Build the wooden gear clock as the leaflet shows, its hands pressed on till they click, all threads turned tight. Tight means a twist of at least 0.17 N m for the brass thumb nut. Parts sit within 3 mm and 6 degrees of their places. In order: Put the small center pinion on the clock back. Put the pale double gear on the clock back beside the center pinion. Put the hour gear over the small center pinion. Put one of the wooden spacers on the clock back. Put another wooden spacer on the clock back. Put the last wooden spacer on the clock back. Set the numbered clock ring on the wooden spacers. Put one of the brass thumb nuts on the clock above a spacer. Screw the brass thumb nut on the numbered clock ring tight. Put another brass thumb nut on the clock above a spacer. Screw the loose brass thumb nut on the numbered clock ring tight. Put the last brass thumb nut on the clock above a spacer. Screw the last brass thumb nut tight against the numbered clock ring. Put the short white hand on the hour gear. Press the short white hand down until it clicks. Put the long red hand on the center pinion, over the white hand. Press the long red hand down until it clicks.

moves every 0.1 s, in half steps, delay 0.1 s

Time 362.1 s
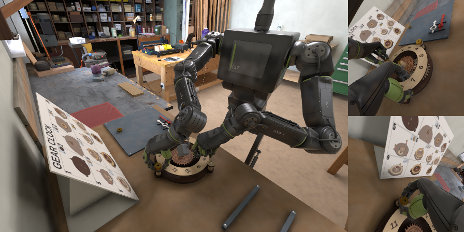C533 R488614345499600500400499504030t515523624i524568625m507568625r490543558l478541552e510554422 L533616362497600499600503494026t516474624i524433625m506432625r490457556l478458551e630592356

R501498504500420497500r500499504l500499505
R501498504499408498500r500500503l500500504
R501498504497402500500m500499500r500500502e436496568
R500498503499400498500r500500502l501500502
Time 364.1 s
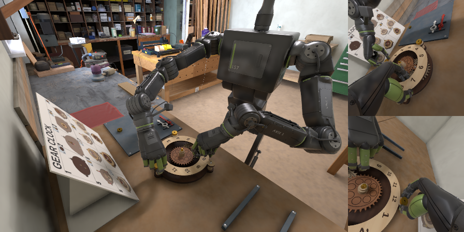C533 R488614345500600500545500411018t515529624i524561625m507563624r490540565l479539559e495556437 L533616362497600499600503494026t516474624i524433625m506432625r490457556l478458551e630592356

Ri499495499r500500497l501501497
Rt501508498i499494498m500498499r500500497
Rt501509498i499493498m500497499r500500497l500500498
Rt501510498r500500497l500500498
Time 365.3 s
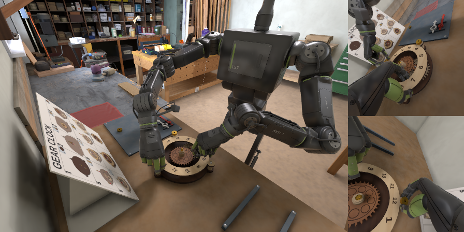C533 R488614345501600500521500402016t513530624i524560626m506562625r490542556l478542551e490555442 L533616362497600499600503494026t516473624i524433625m506432625r490457556l478458551e630592356

R500498503501524502500
R501498502501522502500
R502498503500522500500t504516495 Lt503484496i498508498
R501498504498524501500
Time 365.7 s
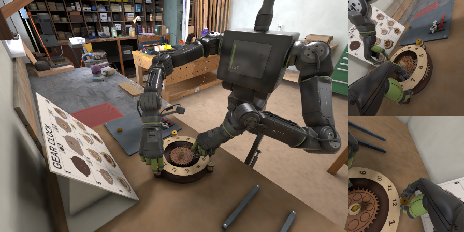C533 R488614345500600501505501400017t513529624i524560626m506562624r490543556l478542551e489553444 L533616362497600499600503494026t516473624i524433625m506432625r490457556l478458551e630592356

R500498503498520501500
R501498502500514500500
R501498502500510500500t505517495
R501498502500508500500t505520494i498489496m500492497
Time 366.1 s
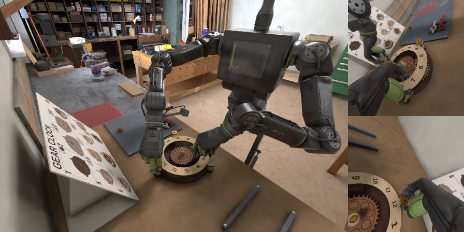C533 R488614345500600500493500400017t513529624i524560626m506562624r490543556l478542551e489552444 L533616362497600499600503494026t516473624i523433625m506432625r490457556l478458551e630592356

R501498502500508500500t505522492i498488495m500491496
R501498502500508500500t505523492i498487495m499490496
R501498502500512500500m499490496
R501498502500518500500t506523492
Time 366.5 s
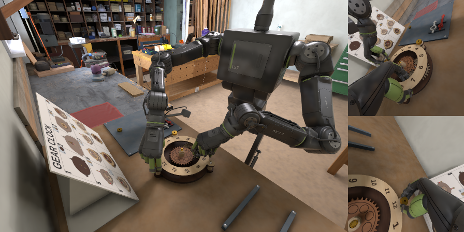C533 R488614345500600500486500401016t513530624i524560625m506562624r490543556l478542551e488552444 L533616362497600499600503494026t516473624i523433625m506432625r490457556l478458551e630592356

R501498502500516500500
hold
hold
hold
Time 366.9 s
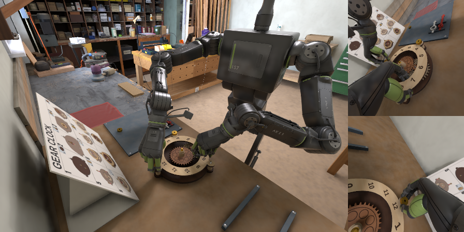C533 R488614345500600500478500403016t513530624i524560625m506562624r490543556l478542551e489552444 L533616362497600499600503494026t516473624i523433625m506432625r490457556l478458551e630592356

hold
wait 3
R501498502500506500500t507525491i497487495m500490495
R501498502500512500500m500489495
R501498502500514500500t508526490i497486495
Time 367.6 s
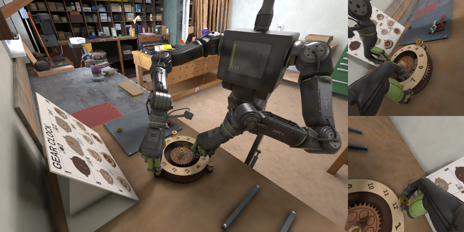C533 R488614345500600500474500404016t514530624i524560625m506562624r490543556l478542551e489552444 L533616362497600499600503494026t516473624i523433625m506432625r490457556l478458551e630592356

R501498502500514500500
R501498502500516500500
R501498502500514500500
R501498502498508501500
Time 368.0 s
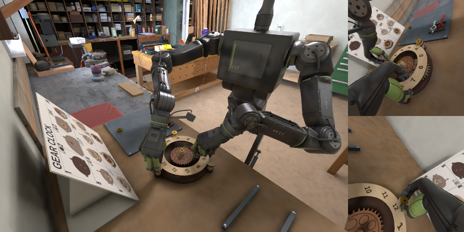C533 R488614345500600500464500407016t515530624i525560626m506562624r490543556l478542551e489552443 L533616362497600499600503494026t516473624i523433625m506432625r490457556l478458551e630592356

Lt501484496
R500498503500502500500
hold
hold
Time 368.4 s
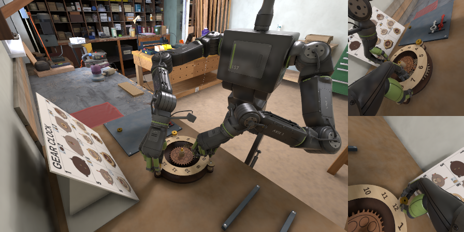C533 R488614345500600499463500407016t515530624i525560626m506562624r490543556l478542551e489552443 L533616362497600499600503494026t515473624i523433625m506432625r490457556l478458551e630592356

R501498502500508500500
R501498502500514500500
R501498502500516500500
R502498503500518500500
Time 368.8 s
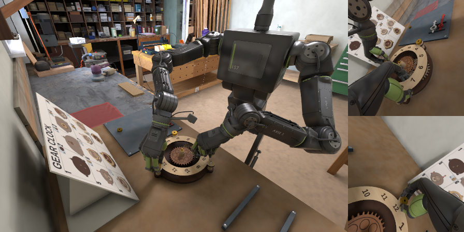C533 R488614345500600499456500410016t515530624i525560626m506562624r490543556l478542551e489552443 L533616362497600499600503494026t515473624i523433625m506432625r490457556l478458551e630592356

R501498502500518500500
R501498502500518500500
R501498502500518500500
R501498502501518502500
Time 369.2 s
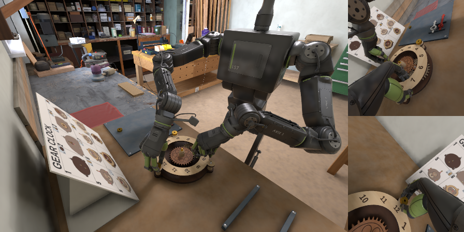C533 R488614345501600499444500417016t514530624i525560626m506562624r490543556l478542551e490553441 L533616362497600499600503494026t515473624i523433625m506432625r490457556l478458551e630592356

R501498502501518502500
R501498502500516500500
R500498503500510500500
Rt510526490m499488494
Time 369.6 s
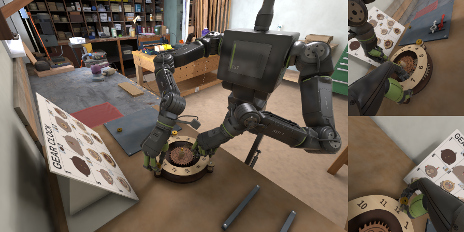C533 R488614345500600499436500423016t512530624i525559625m506562624r490543556l478542551e491553440 L533616362497600499600503494026t515473624i523433625m506432625r490457556l478458551e630592356

hold
hold
R501498502500506500500
R501498502500510500500t511527490i496486494
R501498502500512500500e506492491
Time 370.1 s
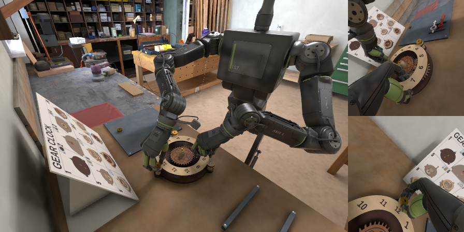C533 R488614345500600500434500425015t513530624i525559625m506562624r490543556l478542551e492553439 L533616362497600499600503494026t515473624i523433625m506432625r490457556l478458551e630592356

R501498502500512500500
R501498502500508500500
R501498502500504500500
hold
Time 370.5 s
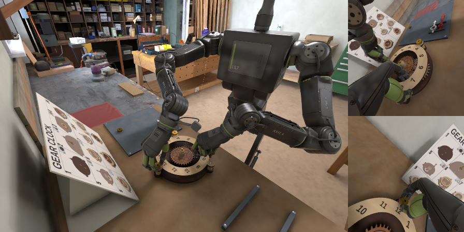C533 R488614345500600500430500429016t514530624i523560625m506562624r490543556l478542551e493552438 L533616362497600499600503494026t515473624i523433625m506432625r490457556l478458551e630592356

hold
R501498502500506500500
R501498502500512500500
R501498502500516500500
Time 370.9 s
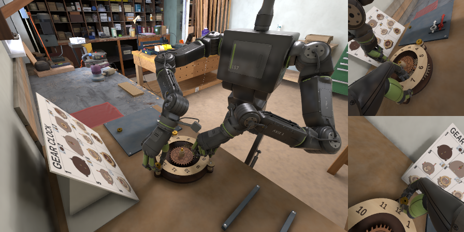C533 R488614345500600500427500432016t513530624i523560625m506562624r490543556l478542551e493552437 L533616362497600499600503494026t515473624i523433625m506432625r490457556l478458551e630592356

R501498502500516500500
R500496503500516500500t503522492i499489496m500489496
R501498504500514500500t494512494i500495498m500492497 Lt504484496
Rt494511495
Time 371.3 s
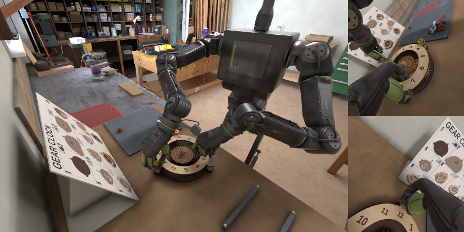C533 R487614345500600499420500441000t523544620i523554623m506558623r490543556l478542551e495552435 L533616362497600500600503494026t514474624i523434625m507432625r490457556l478458551e630592356

R505498504t495513494i499490497m499491497
hold
R504498505t497513494i498489496m500491497
Rt497514494i497488495m500491496
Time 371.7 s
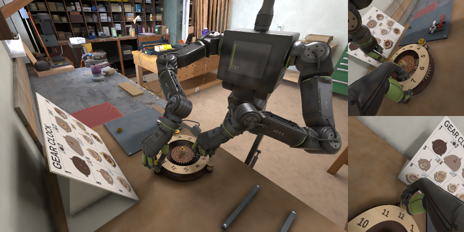C533 R488613345500600499419500441000t521546620i523554624m506556623r490543556l478542551e495552435 L533616362497600500600502494026t515474625i523434625m507432625r490457556l478458551e630592356

Rm500491496
Rt498514494
Ri498487495m500491496
hold
Rt499514494i497486495
R506498501t498511495i497487495m499492497
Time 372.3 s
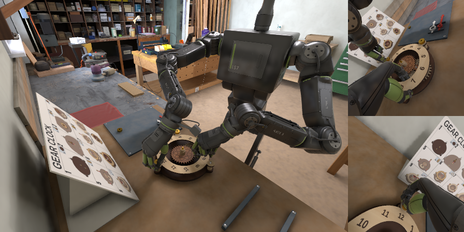C533 R487613345500600499419500441000t520547620i523555625m507554623r490543556l478542551e495552435 L533616362498600500600502494026t514474625i523434625m507432625r490457556l478458551e630592356

R504494499t498510496m499493498
R506488498t498509497i499487496
R504482499t498509497i498488496
R505480504t498506497i498492497m499497498r500499501l500500501
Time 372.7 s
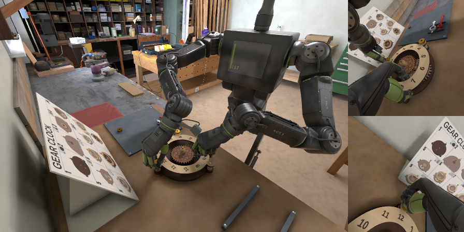C533 R488612344500600500419500441000t518546622i524554626m506551623r490543556l478542551e495551435 L533616362498600500600502494026t514474625i523434625m507432625r490457556l478458551e630592356

R502482509t498494501i499503499m500507501r500500503l500500503 Lt505482495i500506498
R501484512t497481502i501515500m500516502r500498507l501498506
R501488514t497479503i501516500m500518503r500498508l501498506
R501492512t499484502
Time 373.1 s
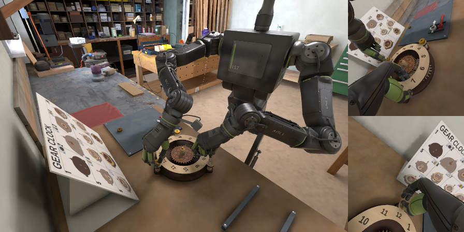C533 R488609346500600500419500441020t515531624i524566626m506566625r490541563l479540557e493550436 L533616362497600499600503494026t515474624i524434625m507432625r490457556l478458551e630592356

Rr500499503l500499503
Rm500501500
hold
hold
hold
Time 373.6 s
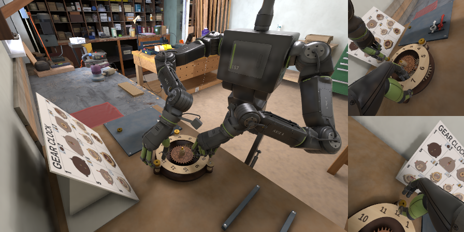C533 R488608346500600500419500441032t515523625i524571625m506570626r490540566l478539560e493550437 L533616362497600499600503494026t515474624i524434625m507432625r490457556l478458551e630592356

R501498502500480500500
R501498502500456500500 Lt506483495m498508497
R501498504500434500500e475496536
R501498504500420500500
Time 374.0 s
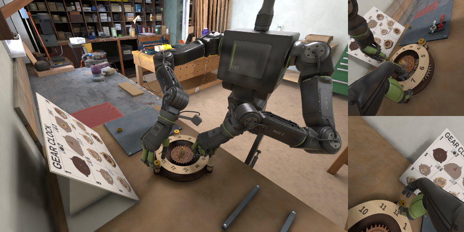C533 R488609346500600500439501421032t515523625i524571625m506570626r490540566l478539560e490550442 L533616362497600499600503494026t515474624i524434625m506432625r490457556l478458551e630592356

R500496503497420500500e480490527
R500498503497426500500
R500496500497430500500
R501496502498430501500
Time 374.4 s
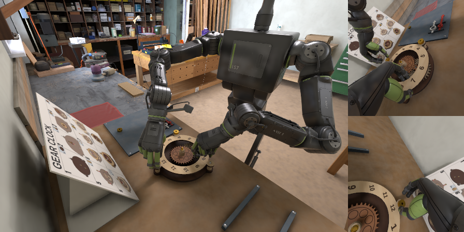C533 R488609347500600500484500401032t515523625i524571625m506570626r490540566l478539560e487549446 L533616362497600499600503494026t515474624i524434625m505432625r490457556l478458551e630592356

R503496500498428501500
R503498500500432500500
R501498502500442500500t500501500i500499500
R500500507498460501500
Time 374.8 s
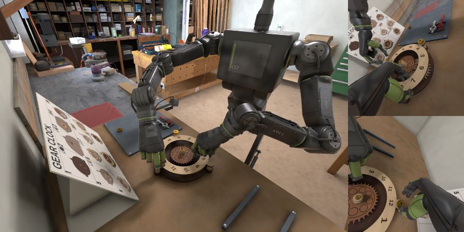C533 R488609346500600500537500407032t515523625i524570625m506570626r490540566l478539560e491553441 L533616362497600499600503494026t516474624i524434625m505432625r490457556l478458551e630592356

R497506517498480501500
R496512518
R496514511
R498516504
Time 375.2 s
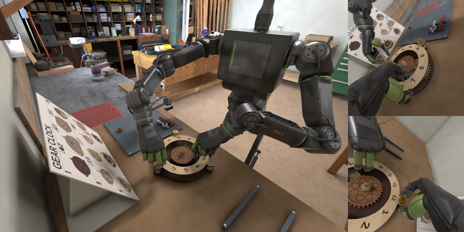C533 R487611349500600500545500411031t515524625i524570625m506570626r490540566l478539560e491555441 L533616362497600499600503494026t516474624i524433625m505432625r490457556l478458551e630592356

R501516502
R502510503
R502504503
hold
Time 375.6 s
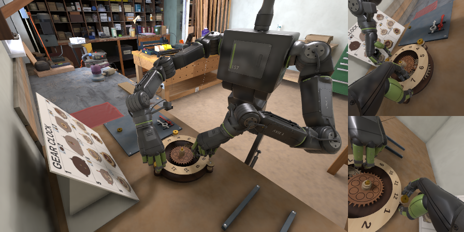C533 R487614348500600500545500411031t515524625i524570625m506571626r490540566l478539560e492556441 L533616362497600499600503494026t516474624i524433625m505432625r490457556l478458551e630592356

hold
Rm500499499 Lt504483496i498508498m500508498
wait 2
Rm501498500
hold
R503496500
R503496498t500502500i500498500
R505496496t500504499m499498499
R504496495t500509498i499496499m499496499r500500498l500501498
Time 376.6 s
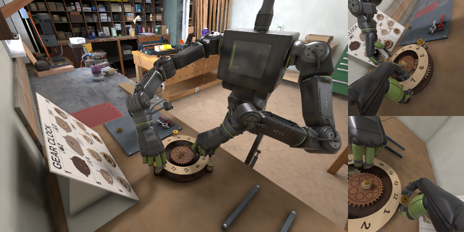C533 R487614348500600500545500411029t515525625i524569625m507569625r490540566l478539560e492556440 L533616362497600499600503494026t516474624i523433625m506432625r490457556l478458551e630592356

R502498496t501515496i499493498m499493498r500500497l501500497
Rt501514496i499493498m500494498r500500497l501501497
Rt499494501i500502501m500502501r500500502l500500502
Rt500497501i500501501m500501501 Lt503483496m500508497
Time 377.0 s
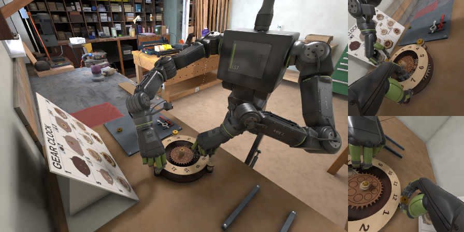C533 R487614347500600500545500411018t516532623i524565625m506565624r490540563l479540557e493556439 L533616362497600499600503494026t516474624i523433625m506432625r490457556l478458551e630592356

Rt500505499i500498499m500497499r500500501l500500501
Rt501514497i499493498m500493498r500500497l501500497
Rt501514496i499493498m500493498
R502496503t501513496i499493498m500493498r500500497
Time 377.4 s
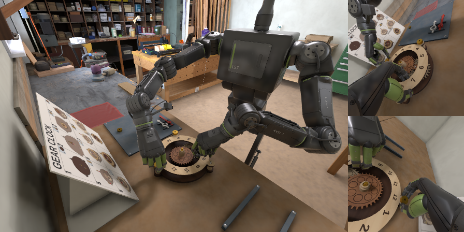C533 R487614347500600500545500411018t515532623i524565625m506565624r490540563l479539557e493556439 L533616362497600499600503494026t516474625i523433625m506432625r490457556l478458551e630592356

Rr500500497l501500498
Ri499493498l500500498
Rr500500497l500500498
Rl500500498
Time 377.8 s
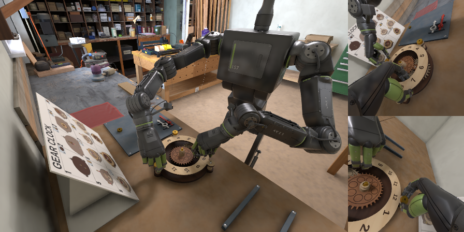C533 R487614347500600500545500411017t515533623i524565625m506565625r490540560l479539554e493556439 L533616362497600499600503494026t516474625i523433625m506432625r490457556l478458551e630592356

R502496503500502500500t502517495i499491498m500491497r500501498l500501498
R502496503500508500500t502521492i498489497m499489496 Lt502483495i499507498
R502498503501514502500t502522492i498489497r499501498l500501499e492492506
R501498504500518500500t503523491i498488496m500487495r499501499l500501499
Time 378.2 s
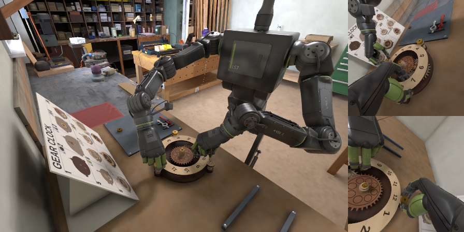C533 R487614347500600500540500408016t515533623i523564625m505564625r490541557l479540552e492556441 L533616362497600499600503494026t516473625i523433625m506432625r490457556l478458551e630592356

R500498503500518500500r500501499l500501499
R500498503500518500500m500487495r500502499l500501499
R501498502500518500500
R502498503500518500500
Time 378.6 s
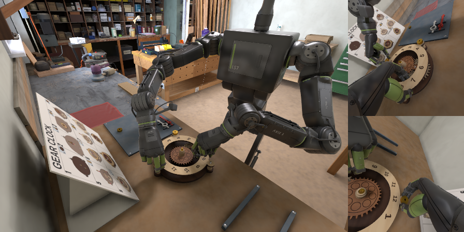C533 R487614347500600500528500404016t513533623i524563625m506564625r490543556l478542551e490555443 L533616362497600499600503494026t515473624i523433625m506432625r490457556l478458551e630592356

R502498503500516500500
R501498502500510500500
Rt508524491i498490497m499486494
hold
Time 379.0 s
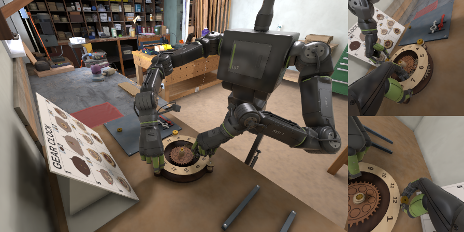C533 R487614347500600500521500402016t512533623i523563625m506565625r490543556l478542551e489554444 L533616362497600499600503494026t515473624i523433625m506432625r490457556l478458551e630592356

hold
R501498502500510500500
R500498503500518500500
R500498503500520500500t510524490
R500498503500518500500
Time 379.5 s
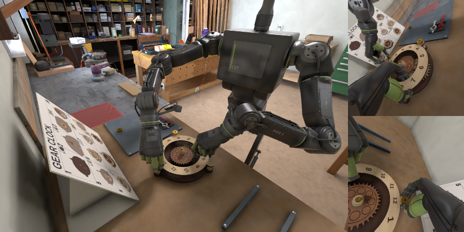C533 R487614347500600500513500401016t511533623i523563625m506565625r490543556l478542551e488553445 L533616362497600499600503494026t515473624i523433625m506432625r490457556l478458551e630592356

R500498503500512500500
R501498502
hold
hold
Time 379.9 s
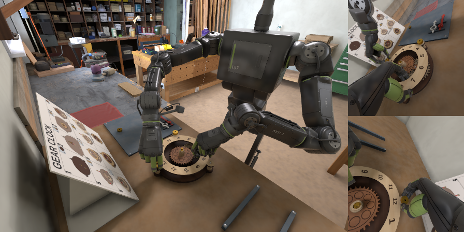C533 R487614347500600500507500400016t512533623i523563625m506565625r490543556l478542551e488553446 L533616362497600499600503494026t515473624i523433625m506432625r490457556l478458551e630592356

Rt506513496i499495498m500493497
Rt500500501i500499500m500499500
Rt500498500i500502500m500502500
Rt500497500i500504500m500504500
Rt502494500i500507500m500506500r500499502l500499501
Rt503493500i500507500m500504500r500498504l500500503
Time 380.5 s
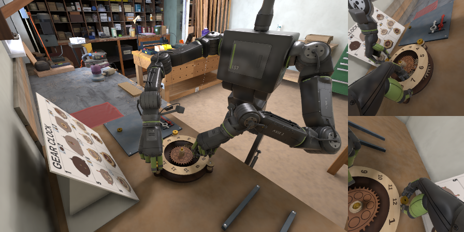C533 R487614347500600500507500400021t511530624i524565625m506567625r490543556l478542551e488553446 L533616362497600499600503494026t515473624i523433625m506432625r490457556l478458551e630592356

Ri500503500m500501500r500499503l500499504
Rr500499506l501497504
Rl501498505
Rm501500500r500499505
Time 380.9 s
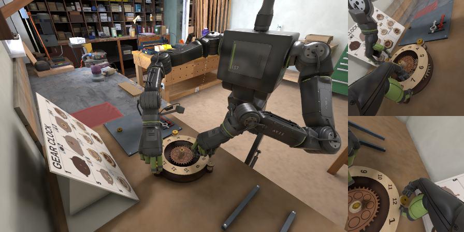C533 R487614347500600500507500400032t514523624i524571625m506570625r490541562l478539556e488553446 L533616362497600499600503494026t515473624i523433625m506432625r490457556l478458551e630592356

Rt501500501i500499501r500500502
Rr500500502l500500501
hold
hold
hold
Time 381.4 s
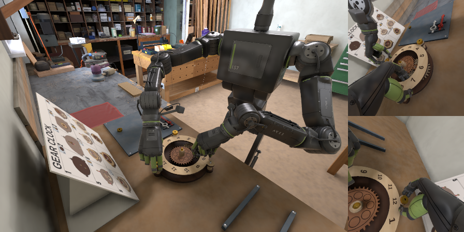C533 R487614347500600500507500400032t515523625i524570626m507570625r490540566l478539559e488553446 L533616362497600499600503494026t515473624i523433625m506432625r490457556l478458551e630592356

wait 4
R501478504 Lt501492498i500504499m500504498
R496458511e490476507 Lt499500500i500501500m500501500
R477448529e479470525 Lt500502500i500498500m500498500
R459456553 L501494502t500497499i500499500m500501500r500502510l501503509
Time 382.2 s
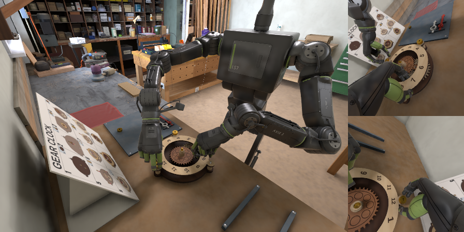C533 R487610348500600500506500400032t515523625i524570626m507570625r490540566l478539559e487550447 L533616362497600499600503494028t515474624i524432625m506431625r490457556l478458551e630592356

R444474569 L501472502t501491498i500502499m500503499r500502508l501503508
R437488576500498500500 L501444502500498503500t501488498i499505500m500505499r500500503l500501503
R434496579 L502418499501498504500t500493499i500503500m500503499r500500497l501500497
R435498580e482498566 L505406494504496505500i500501500r500500498l501500498
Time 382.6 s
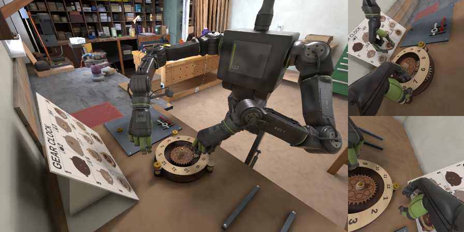C533 R474604363500600500507500400032t515523625i524570626m507570625r490540566l478539559e479548463 L533608362496600499600504495017t516466623i523434625m506434624r490459563l479461557e628589353

R437498579 L515418476506490511500t500505500i500497500m500497500l501500500
R435496578 L524444462507482517500t500514501i500491500m500491501r500500502l500500503
R435498578 L532468449509478523500t500519501i500487500m500488501r500500505
R434498579 L538480440511476524500i500490501m500490501l500500503
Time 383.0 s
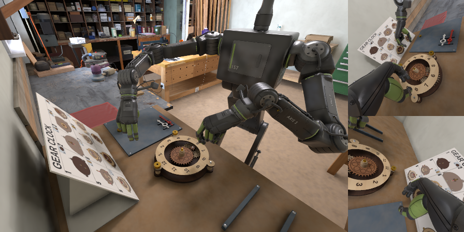C533 R459604380500600500507500400032t515523625i524570626m507570625r490540566l478539559e477548477 L535593356486599503599513505031t516474624i523429625m506428625r490459563l479461557e634586351

R437498579 L540486436511476524500r500500502
R437498576e499494543 L538488437509476526500
R437506576500498500500 L538488437509476526500
R439516572 L538488437512476526500
